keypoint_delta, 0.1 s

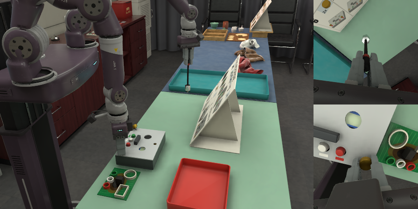R -146 585 824, -1 100 0, 22 0 -98, 23. L 135 413 1269, 0 100 0, -95 0 -31, 13. Base. Camera 1451, -1 45 89, 100 3 0

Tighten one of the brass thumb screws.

R501500500515499478485499523 L500500500513500504488500496 B500500500
